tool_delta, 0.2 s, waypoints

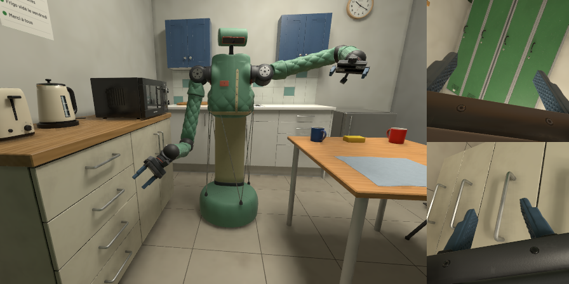R -351 404 865, -62 52 -58, -41 -85 -32, 62. L 581 -81 902, -60 39 -70, 79 13 -60, 110. Camera 1066, 0 24 97, 100 0 0

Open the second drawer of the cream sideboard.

R500491506503497497497 L500500500
